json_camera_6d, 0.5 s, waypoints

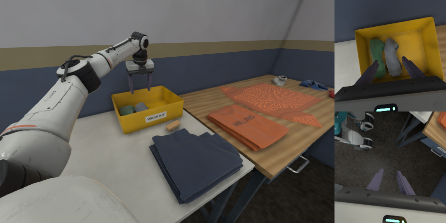R 434 251 37, 3 75 66, 68 -50 53, 50. L -154 -126 722, -14 68 72, 88 -24 40, 88. Base. Head 43 31. Camera 456, 0 -85 -52
{"right": {"position": [0.434, 0.251, 0.037], "rotation": [-0.732, -0.436, 0.524, 0.681, -0.503, 0.533], "gripper": 0.050}, "left": {"position": [-0.154, -0.126, 0.722], "rotation": [-0.447, -0.690, 0.570, 0.884, -0.244, 0.398], "gripper": 0.088}, "base": [0.000, 0.000, 0.000], "head": [0.751, 0.548]}

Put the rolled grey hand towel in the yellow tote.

{"right": {"position": [0.434, 0.251, 0.037], "rotation": [-0.732, -0.436, 0.524, 0.681, -0.502, 0.533], "gripper": 0.050}, "left": {"position": [-0.158, -0.114, 0.743], "rotation": [-0.447, -0.710, 0.544, 0.882, -0.245, 0.404], "gripper": 0.091}, "base": [0.000, 0.000, 0.000], "head": [0.749, 0.549]}
